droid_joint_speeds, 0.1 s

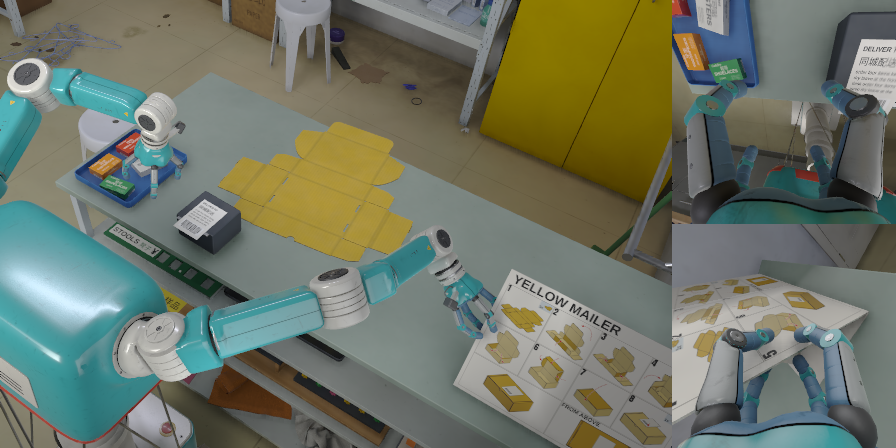R joints 101 68 -122 51 71 -82 -58, 526 -724 944, -14 -82 -55, 38 47 -80, 34, tips 0 -23 123, 24 0 123, 0 24 123, -24 0 123. L joints 110 45 -77 100 -71 102 34, 422 121 974, 0 21 -98, 71 -69 -14, 102, tips 0 58 123, 57 0 123, 0 -57 123, -57 0 123. Torso joints 317. Base. Camera -348 -783 2072, 60 31 -73, 54 -84 9

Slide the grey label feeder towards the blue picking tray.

[0.36, 0.05, 0.07, 0.59, -0.08, -0.51, 0.28, 0.73, 0.000, 0.000, 0.000, 0.000, 0.000, 0.000, 0.000, 0.000, 0.000, 0.000, 0.000, 0.000, 0.00, 0.00, 0.00, 0.01, 0.00, 0.00, 0.00, 0.19, 0.000, 0.000, 0.000, 0.000, 0.000, 0.000, 0.000, 0.000, 0.000, 0.000, 0.000, 0.000, 0.000, 0.000, 0.000, 0.00]
